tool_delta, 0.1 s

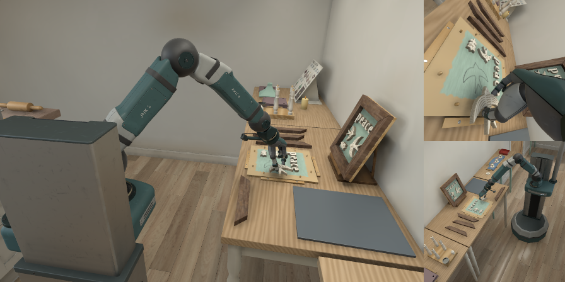R 272 523 900, 20 96 -20, 67 1 74, 23, tips 14 20 124, 15 71 125, 7 45 62. Base. Camera 1432, 0 42 91, 100 -1 0

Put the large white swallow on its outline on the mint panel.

R522505494499500497485t501514497i501487497m500500501 B500500500
